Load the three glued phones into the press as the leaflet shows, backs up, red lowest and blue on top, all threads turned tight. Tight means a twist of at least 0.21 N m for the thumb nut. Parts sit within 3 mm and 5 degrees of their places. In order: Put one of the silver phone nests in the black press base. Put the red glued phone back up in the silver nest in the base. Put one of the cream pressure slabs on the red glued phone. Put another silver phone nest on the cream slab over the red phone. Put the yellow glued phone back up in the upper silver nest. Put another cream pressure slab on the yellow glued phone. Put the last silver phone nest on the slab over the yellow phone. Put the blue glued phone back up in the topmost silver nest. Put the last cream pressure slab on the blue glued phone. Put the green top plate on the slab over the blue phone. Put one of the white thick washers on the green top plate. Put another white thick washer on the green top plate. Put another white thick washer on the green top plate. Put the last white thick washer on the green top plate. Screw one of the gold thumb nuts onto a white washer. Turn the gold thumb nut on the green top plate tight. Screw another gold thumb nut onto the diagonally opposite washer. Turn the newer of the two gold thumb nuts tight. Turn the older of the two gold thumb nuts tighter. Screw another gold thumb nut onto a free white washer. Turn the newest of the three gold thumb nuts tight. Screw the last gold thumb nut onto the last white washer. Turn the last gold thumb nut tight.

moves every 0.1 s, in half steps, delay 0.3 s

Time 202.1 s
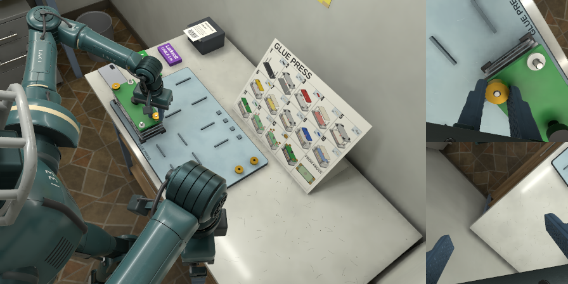C557 R499656298501600501493499600110e457616237 L462740429500600500405500532026e393666450

L498500501500556500504
L498500501500556500500
L500500500500554500500
L500500500501542502504
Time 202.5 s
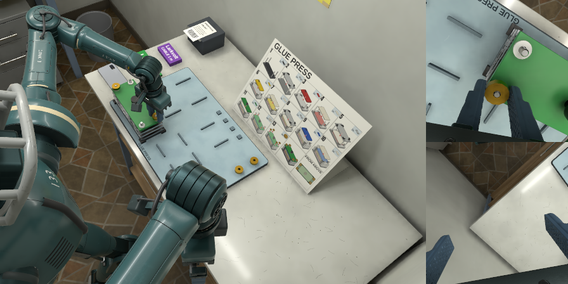C557 R499656298501600501493499600110e457616237 L462740429500600500426500568027e392665450

L501500502500520500500
hold
hold
hold
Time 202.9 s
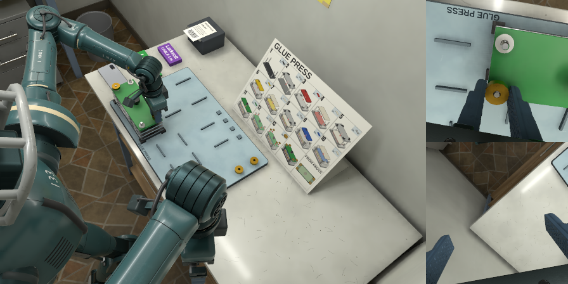C557 R499656298501600501493499600110e457616237 L462740429500600500453500588026e393666450

hold
L500500500500502500510
L500500500500502500509
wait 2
L500494500
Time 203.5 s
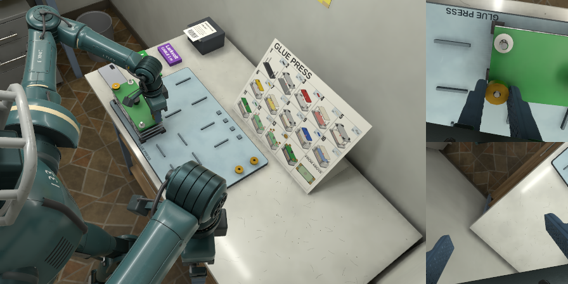C557 R499656298501600501493499600110e457616237 L462740429500600500454500589030e393665450

L500482500
L503474498500496500500
L508472494500490500500
L521482488500478500503
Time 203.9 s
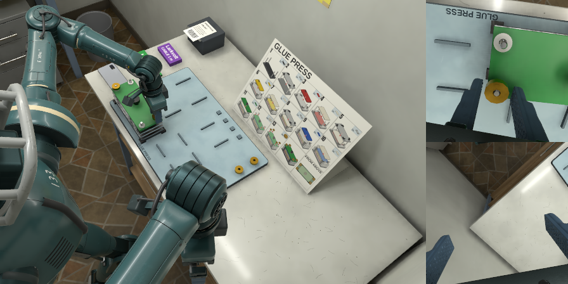C557 R499656298501600501493499600110e457616237 L462739429500600500454500589035e392665449

L537498480500462500500
L553510471500446500500
L565514464500434500500
L568514461500430500500
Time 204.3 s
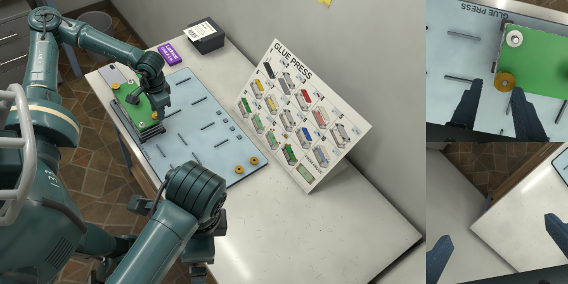C557 R499655298501600501493499600110e457616237 L466734427500600500443500582038e394667450

L570514460500428500500
L572514461500426500500
L570514460500428500500
L568514461499428498500
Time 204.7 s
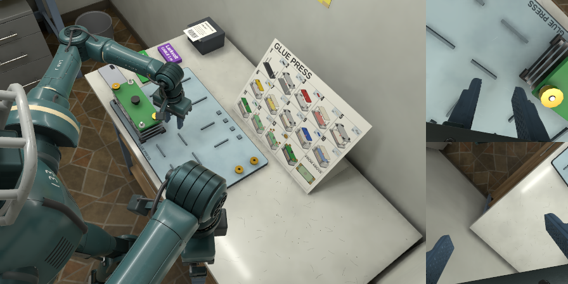C557 R499656298501600501493499600110e457616237 L480737420500600500411500546038e409682451

L568514461499428498500
L568514461500428500500
L568514461502428499500
L570514460502428499500
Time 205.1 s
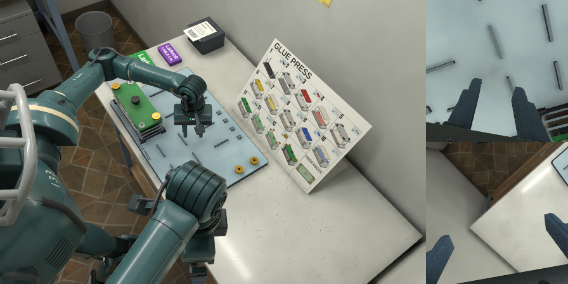C557 R499656298501600501493499600110e457616237 L495740411500600500400500492038e427696445

L568514461500428500500
L569514463500430500500
L569514463500430500500
L565514464501432497500
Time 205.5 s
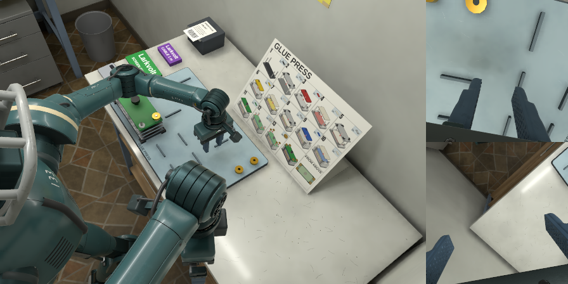C557 R499656298501600501493499600110e457616237 L511743402500600500420500440038e443703436

L557512466501438497500
L544508475500454500500
L529506483500470500500
L516504492501484497500
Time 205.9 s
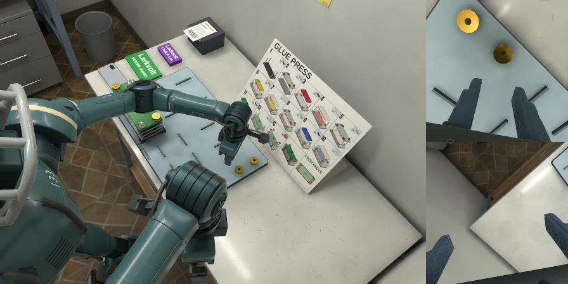C557 R499656298501600501493499600110e457616237 L526746394500600501460501408038e456706423

hold
hold
L500500500500500500500
hold
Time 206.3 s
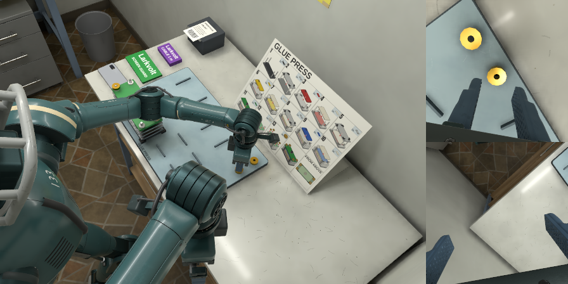C557 R499656298501600501493499600110e457616237 L531747391501600501480501402038e462706417

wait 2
L500508500
L501518502
L501530502
L502534499
L500530500
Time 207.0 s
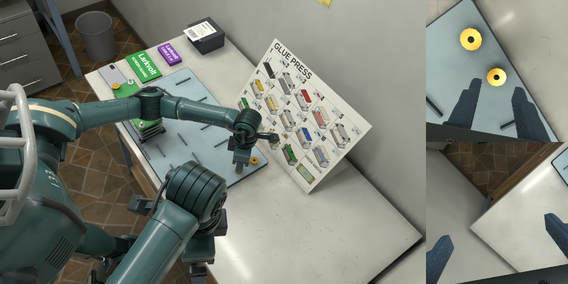C557 R499656298501600501493499600110e457616237 L532748391501600501480501402038e462706417

L500522500
L500516500
L500514500498500501493
hold
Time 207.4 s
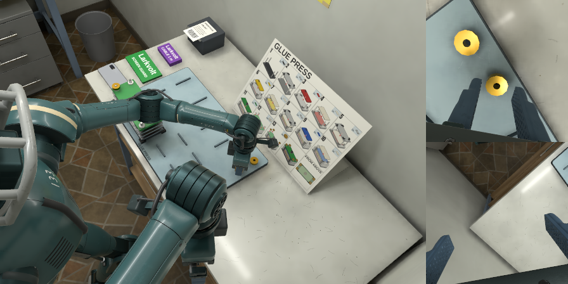C557 R499656298501600501493499600110e457616237 L532754391501600501480501402038e461709416

hold
L500500500500498500493
hold
L500500500500500500493
